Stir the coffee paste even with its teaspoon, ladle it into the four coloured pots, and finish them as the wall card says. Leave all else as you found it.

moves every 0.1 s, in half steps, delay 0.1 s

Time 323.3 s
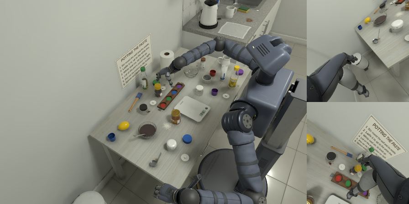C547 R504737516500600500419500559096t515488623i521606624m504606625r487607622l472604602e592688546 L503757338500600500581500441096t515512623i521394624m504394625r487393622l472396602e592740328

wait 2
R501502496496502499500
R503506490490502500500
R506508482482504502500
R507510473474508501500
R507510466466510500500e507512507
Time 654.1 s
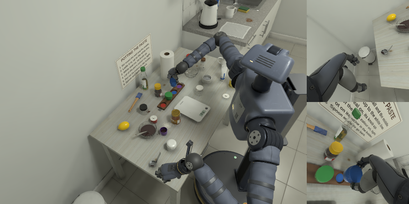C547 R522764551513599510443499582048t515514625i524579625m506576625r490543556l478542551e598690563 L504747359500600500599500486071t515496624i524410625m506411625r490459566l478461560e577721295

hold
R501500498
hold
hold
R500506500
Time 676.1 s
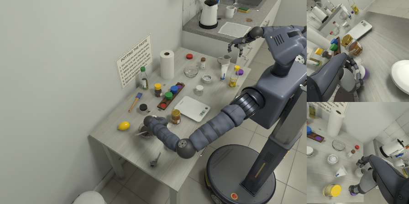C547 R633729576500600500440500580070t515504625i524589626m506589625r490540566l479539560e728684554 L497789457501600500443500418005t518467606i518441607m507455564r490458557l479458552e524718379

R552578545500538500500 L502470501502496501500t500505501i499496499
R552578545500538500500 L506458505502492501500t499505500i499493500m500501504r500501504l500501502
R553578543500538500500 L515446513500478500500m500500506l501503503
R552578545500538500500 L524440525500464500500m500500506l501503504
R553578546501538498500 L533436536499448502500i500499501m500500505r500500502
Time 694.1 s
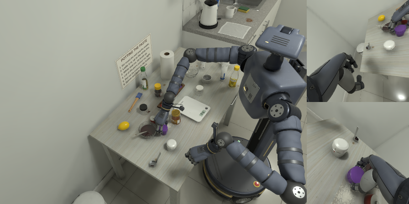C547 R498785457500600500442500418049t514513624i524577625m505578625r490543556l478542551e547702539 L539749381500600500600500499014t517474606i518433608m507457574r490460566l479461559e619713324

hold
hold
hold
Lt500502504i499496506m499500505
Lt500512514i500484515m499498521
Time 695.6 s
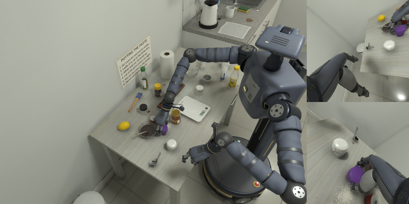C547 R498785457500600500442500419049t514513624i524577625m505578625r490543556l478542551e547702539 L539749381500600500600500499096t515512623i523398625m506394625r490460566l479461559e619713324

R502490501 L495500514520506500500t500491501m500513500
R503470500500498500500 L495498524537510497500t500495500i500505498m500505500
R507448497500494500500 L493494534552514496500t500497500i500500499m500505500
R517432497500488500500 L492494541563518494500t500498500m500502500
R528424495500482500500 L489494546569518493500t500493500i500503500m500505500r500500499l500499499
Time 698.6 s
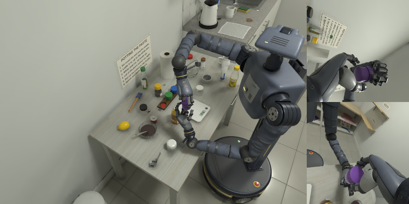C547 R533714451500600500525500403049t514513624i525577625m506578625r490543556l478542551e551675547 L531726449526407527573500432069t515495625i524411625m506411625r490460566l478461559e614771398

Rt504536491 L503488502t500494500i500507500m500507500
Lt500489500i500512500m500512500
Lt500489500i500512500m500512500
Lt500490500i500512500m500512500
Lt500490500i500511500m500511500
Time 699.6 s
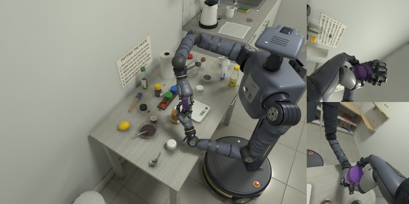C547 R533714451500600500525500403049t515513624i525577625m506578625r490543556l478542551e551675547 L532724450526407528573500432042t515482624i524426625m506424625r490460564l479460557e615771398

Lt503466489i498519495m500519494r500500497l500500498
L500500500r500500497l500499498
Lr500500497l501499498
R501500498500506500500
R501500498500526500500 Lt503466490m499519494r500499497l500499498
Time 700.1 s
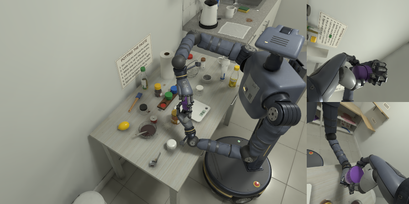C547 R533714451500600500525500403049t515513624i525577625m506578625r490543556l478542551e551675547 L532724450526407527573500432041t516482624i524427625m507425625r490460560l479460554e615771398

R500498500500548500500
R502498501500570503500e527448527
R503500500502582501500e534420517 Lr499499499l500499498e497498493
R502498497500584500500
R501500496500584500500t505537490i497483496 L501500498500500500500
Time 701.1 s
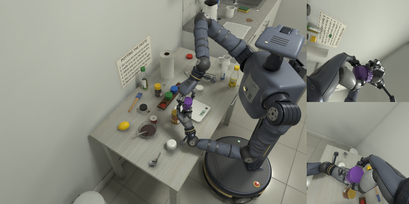C547 R533714450501600500411500454049t515513624i524577625m505578625r490543556l478542551e561646542 L532724450526407527573500431041t516483624i524428625m506425625r490458556l478458550e615771398

R498500496500602500500e509454395
R500500497502602501500
R498498499503602500500
R498498499501602498500e505492400
R498500499500602500500
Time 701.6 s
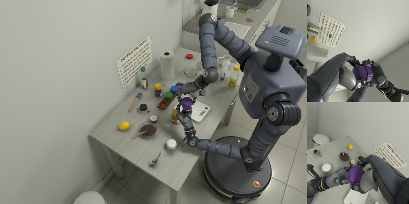C547 R532714450500600500409500542049t515513624i524577625m505578625r490543556l478542551e563636517 L532724450526407527573500431041t516482624i525427626m506425625r490458556l478458550e615771398

R500500497500602500500e489524423
R501500498501600498500e460562449
R501500498501600498500e439592471
R499502502500602497500e445592477 Lt499465489r500499500
R499502502500594497500e483536468 L500500503
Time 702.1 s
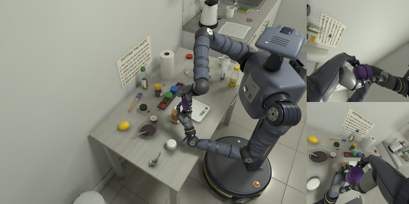C547 R532714450499600500478500597049t514513624i524577625m505578625r490543556l478542551e557646501 L532724450526407527573500431041t517483624i525427626m506426625r490458556l478458550e614771398

R503502500501574498500e532468452
R505498496500552500500e549446449
R504496495498526499500
hold
hold
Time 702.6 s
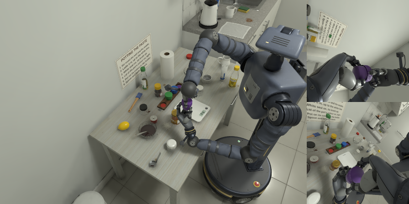C547 R532714450499600501526500597049t514513624i524577625m505578625r490543556l478542551e561645492 L532724450526407527573500431041t516482624i525427626m506425625r490457556l478458550e614771397

hold
R503498500500500500500 B500500500
hold
hold
R498500499t507536491i498482497
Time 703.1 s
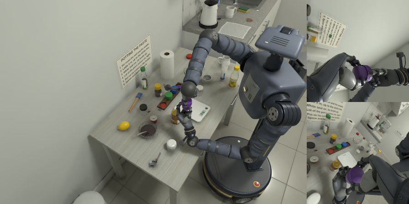C547 R532714451499600501526499597049t514513624i524577625m505578625r490543556l478542551e561644492 L532724450525407527573500431041t516482624i525427626m506425625r490457556l478458550e614771397

hold
hold
Lt499466490
Rt505526495i499487498m500487497
Rt501508500i500496500m500496500
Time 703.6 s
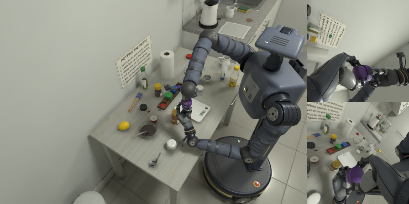C547 R532715451499600501526499597049t514513624i523577625m505578625r490543556l478542551e561644492 L531724450525407527573500431041t516482624i525427626m506425625r490457556l478458550e614771397

Rt500499500i500501500m500501500
Rt500498500i500502500m500502500
Rt501497500i500503500m500503500
Rt501495500i500504500m500503500r500500501
Rt501492500i500509500m501510500r500499502l500499501
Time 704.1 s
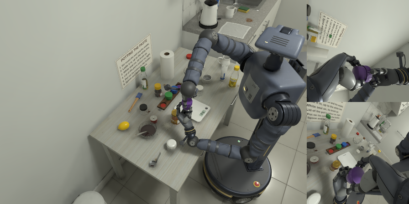C547 R532714451499600501526499596057t514510624i524581626m505583625r490543556l478542551e561645492 L532724450526407527573500431041t513483624i525428626m506425625r490457556l478458550e615771397

Rt501495500i500507500m501510500r500498506l501498505
Rt501498500m501506500r500499504l500499504
Rm501498500r500499506l500499503
R502500501500496500500t500501500r500499505l501498503 Lt504466490
R501502498498478499500m500497500l501499503e489508515
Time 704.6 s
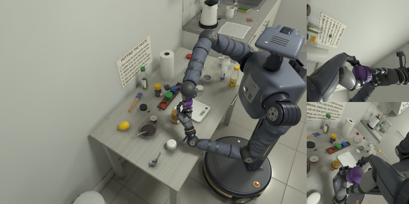C547 R532715451499600501526500597070t515504624i524588626m506590626r490540563l478540556e561645492 L532724450526407527573500431041t513483624i525428626m506425625r490457556l478458550e615771398

R502500497498454499500r500500502e479518529
R503502500500428497500l500500501e467532545
R501500498500408500500l500500501 Lt505465490i497517495
R501498498499400502500l500500501e504476545
R503498500499400502500
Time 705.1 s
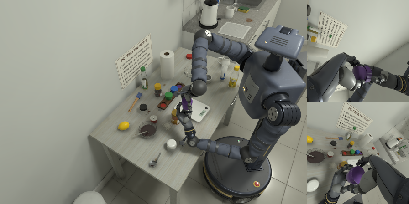C547 R532715450500600500468500595068t515505625i524588626m506588626r490540566l479539559e556649500 L532724450526407527573500431041t514483624i524428626m506425625r490457556l478458550e615771397

R503498500500400500500e509476563
R503500500501398498500e497498576
R500500500500398500500
R502502501500398500500
R502500501500398500500
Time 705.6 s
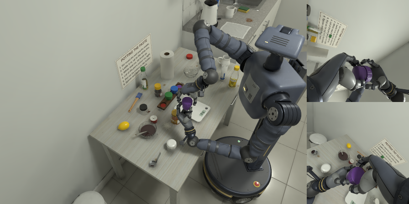C547 R532715450500600500405500530068t515505624i524588626m506588626r490540566l478539559e557645518 L532724450526407527573500431041t515483624i524428625m506425625r490457556l478458550e615771397

R503500502500400500500e501534602
R502498501500400500500
R502500501500400500500
R500500503498404499500e505552575
R500500503498408499500
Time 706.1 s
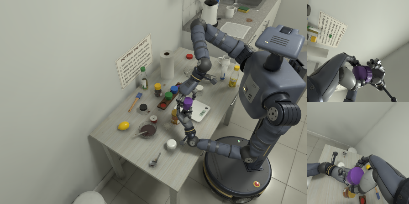C547 R533715450500600501419500442068t515505624i524588626m506588626r490540566l478539559e556655543 L532724450526407527573500431041t515483624i524428625m506425625r490457556l478458550e615771397

R499500502498412499500
R498500499500414500500
R498500499500412500500e472594502
R499500502500406500500e466602483
R499504504500410500500
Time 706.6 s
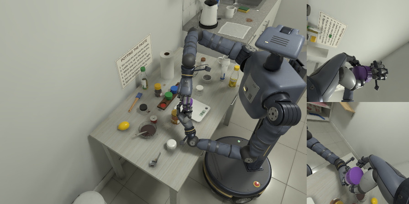C547 R533714450500600500486500401068t515505624i524588626m506588626r490540566l478539559e554672551 L532724450526407527573500431041t515483624i524428625m506425625r490457556l478458550e615771397

R499500502500426500500
R501500498500450500500t500507500i500494500m500492500
R501500498500476500500t500511500i500489500m500488500
Rt500511500i500489500m500488500
Rt500498500i500489500m500495500
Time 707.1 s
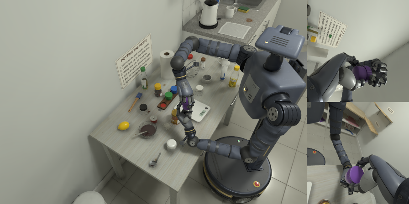C547 R533715451500600500533500406053t515512625i524580626m506580626r490540566l478539559e549684544 L532724450526407527573500431041t515483624i524428625m506425625r490457556l478458550e615771397

Rt501509499i500497499m500495498
Rt502524496i499492498m500490497r500500497l501501498
Rt503537491i498486497m500485495 Lt505465489
Rt502535492r500500497l501501497
Rt502536491i498482497m499482495r500500497
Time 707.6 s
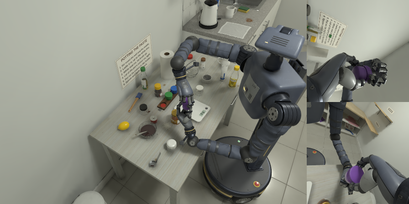C547 R533715451500600500533500406050t515513624i524579625m506578625r490540563l479540557e549684544 L532724450526407527573500431041t515483624i524428625m506425625r490457556l478458550e615771397

Rr500500497l500500498
Rr500500497l500500498
hold
Rr500501497l500501498
R502498501500510500500
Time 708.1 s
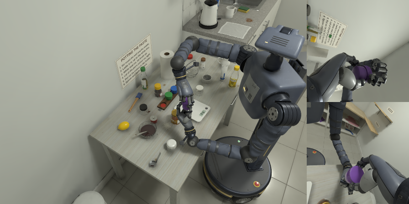C547 R533715451500600500533500406050t515513624i523578625m505577625r490540559l479540554e549684544 L532724450526407527573500431041t516483624i524428625m506425625r490457556l478458550e615771398

R502500501500530500500 Lt503465490
R501500498500554500500r500501498l500501498e517474532
R501500498500576500500
R501498498500588500500e526434529
R501500498500592500500t505536491r499502499
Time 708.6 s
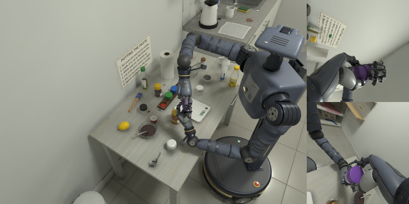C547 R533715451500600500489500401049t513513624i523578625m505578625r490542556l478542551e552679550 L532724450526407527573500431041t517483624i524427625m506426625r490457556l478458550e615771398

R502500497500592500500 Lt501465490
R502500497500594500500
R500500497500596500500
R500500497500598500500e496442433
R501500496502602501500
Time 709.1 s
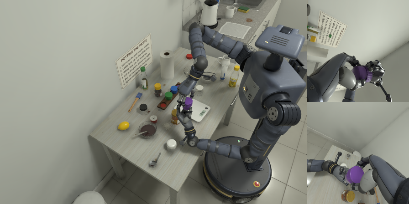C547 R533715451501600500418500443049t513513624i523578625m505578625r490543556l478542551e555663548 L532724450526407527573500431041t517483625i524428625m506426625r490457556l478458550e614771398

R501500496502606501500
R499500494500606500500e497452392
R498500496501606498500e505454390
R498500499503608500500 Lt500465489m500517494
R498500499503608500500
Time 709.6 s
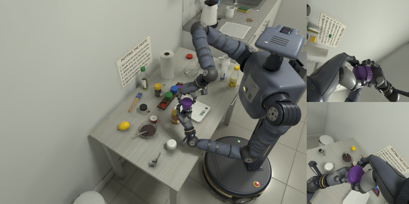C547 R532715450501600499406501533049t513513624i523578625m505578625r490543556l478542551e554650524 L532724450526407527573500431041t517483625i524428625m506426625r490457556l478458550e614771398

R498500499503606500500e509486408
R498500499503606500500t507536491e523476413
R501498498502606501500e501512434
R501498498500594500500e475552462
R499502502500578497500 Lt498466490
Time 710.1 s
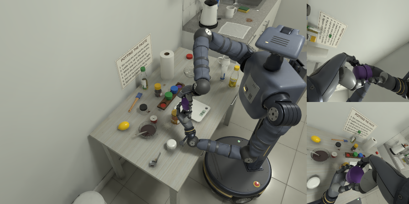C547 R532715450499600500472500596049t513513624i523578625m505578625r490543556l478542551e556648502 L532724450526407527573500431041t517483624i523427625m506426625r490457556l478458550e614771398

R498504503500568497500e507502470
R503502500501562498500t509536491e543448450
R505498496500558500500e563430437
R502496497500546500500e554450445
R498498499498526499500
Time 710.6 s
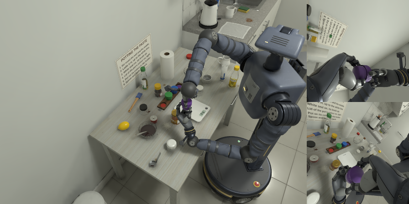C547 R533715451499600501529500596050t514513624i523578625m505578625r490543556l478542551e560645492 L532724450525407527573500431041t517482624i523426625m506425625r490457556l478458550e614771397

Lt497466490i499519495
hold
hold
R503498500500500500500
R501500498
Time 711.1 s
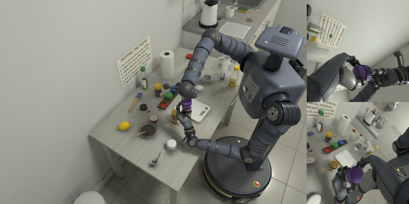C547 R532715451499600500535500594050t514513624i523578625m505578625r490543556l478542551e564642489 L531724450525407528573499431041t517482624i524427625m506425626r490457556l478458550e614771397

hold
hold
hold
hold
Rt507531493i498485497m500484496 Lt497467490m500519493
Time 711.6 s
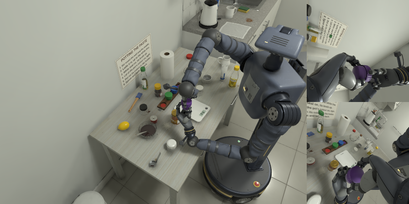C547 R532715451499600501535500594050t514513624i523578625m505578625r490543556l478542551e564642489 L531724450525407528573499431041t516482624i524427625m506425626r490457556l478458550e614771397

Rt503513499i499494500m500493499
Rt500499500i500501500m500501500
Rt500498500i500502500m500502500
Rt502497500i500503500m500502500
Rt501497500i500503500m500502500
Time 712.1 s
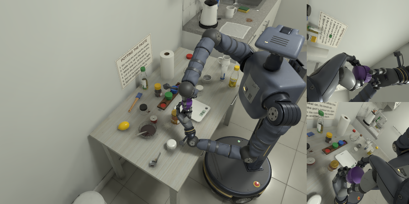C547 R532715451499600501535500594055t513511624i523580626m505581626r490543556l478542551e564642489 L532724450525407528573500431041t511482624i525428625m508424626r490457556l478458550e614771397

Rt501492500i500509500m501508500r500498504l500499503 Lt505466490i498516496m498520493
Rt501494500i501506500m501509499 Lt507466491
Rt501497500m501506499r500498507l501498506
Rm500500499l500499503 Lt508466490
R502500501500498500500m500498500r500500504l500500503
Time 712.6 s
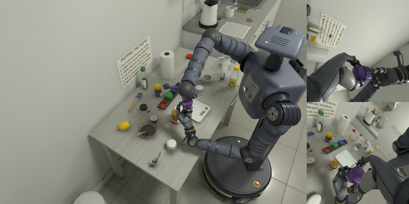C547 R532715451499600500535500594070t514504624i524588626m506591625r490541562l478540556e564642489 L532724450526407527573500431041t511483624i525429625m507425625r490457556l478458550e615771398

R500500500498482499500r500500502l500500502e496500509
R500498497498460499500t500501500r500500502e486506522
R501500498500432500500r500500502l501500501e472518542
R501500498500408500500l501500501e458532561
R500500497500396500500e468524565 Lt506465490i497516496
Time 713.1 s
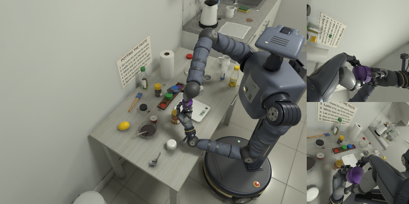C547 R532715450500600500499500600068t515505624i524588626m506589625r490541566l478540559e561644493 L532724450526407527573500431041t513483624i525428625m507425625r490457556l478458550e615771397

R498498499499394502500
R501498498499394502500e503482564
R504498498500394500500
R503500500500394500500e492506586
R502500501500394500500
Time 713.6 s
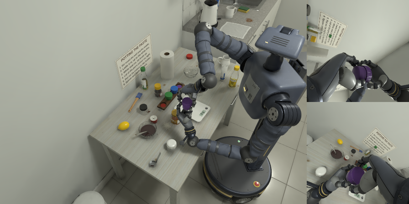C547 R533715450500600500416500555068t515505624i524588626m506589625r490541566l479540559e557645511 L532724450526407527573500431041t516483624i524428625m506426625r490457556l478458550e615771397

R500500503500394500500
R502500501500392500500e500532606
R503500502500392500500
R503500502500394500500
R500500503498400499500e506552581
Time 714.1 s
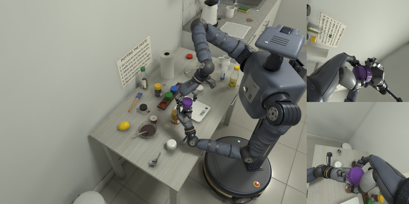C547 R533715450500600501408500460068t515505624i524588626m506589625r490541566l479540559e556652538 L532724450526407527573500431041t516483624i524428625m506426625r490457556l478458550e615771397

R499502502498406499500
R497500500498418499500
R497500500498432499500
R500500500500452500500t500507500i500493500m500492500
R500500500500476500500t500512500i500489500m500488500
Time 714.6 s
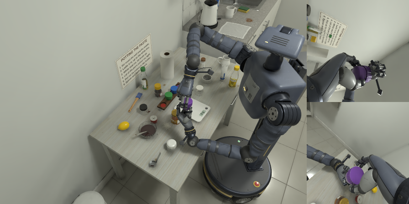C547 R533715450500600500460500408068t515505624i524588626m506588625r490541566l479540559e556666552 L532724450526407527573500431041t516483624i524428625m506426625r490457556l478458550e615771398

R500500500t500511500i500489500m500488500
Rt500499500i500497500m500496500
Rt501511499i499497499m500497499r500500499l500500499
Rt502525496i499491498m500492497r500500497l500500498
Rt503536492i498486498m500487496l501500497
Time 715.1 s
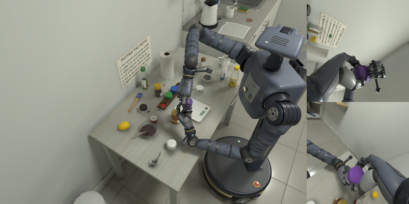C547 R533715450500600500465500406052t515512625i524579625m506579625r490541565l478540559e555668552 L532724450526407527573500431041t516483624i524428625m506426625r490457556l478458550e615771398

Rt502534492m500486496r500500497 Lt501464490m499517494
Rt502536491i498482497m500483496r500500497l501501498
Rl500500498
Rr500500497l500500498
Rl500500498
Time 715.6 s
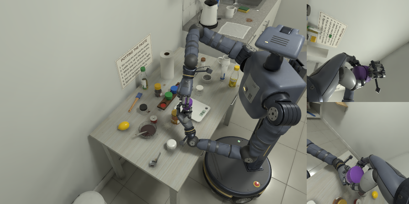C547 R533715451500600500465500406050t515513624i524578625m506578625r490540561l479540555e555668552 L532724450526407527573500431041t516483625i524428625m505426625r490457556l478458550e615771398

Rr500501497l500501498
R500500500500506500500
R501500498500522500500
R501500498500542500500r500501498l500501498e509464491
R501500498500564500500
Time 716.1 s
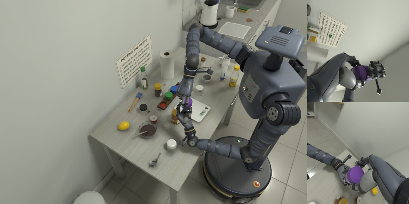C547 R533715450501600500455500410050t513513624i524578625m506579625r490541558l478541552e556667552 L532724450526407527573500431041t517483625i524428625m505426625r490457556l478458550e615771398

R500500497500576500500t506536491m499482495 Lt500465490
R500500497500580500500
R498502499500574500500t508536491r499501499e500456448
R498502499502560501500 Lt498465490
R498500499502544501500
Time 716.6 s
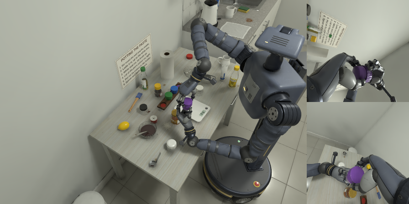C547 R533715450500600500411500455050t513513624i524578625m506579625r490542556l478542551e557655543 L532724450526407527572500431041t517483625i524427625m505426625r490457556l478458550e614771397

R498500499500536500500
R500500500500532500500
R500500500500530500500
R498500499500530500500
R498502499500530500500t508536491
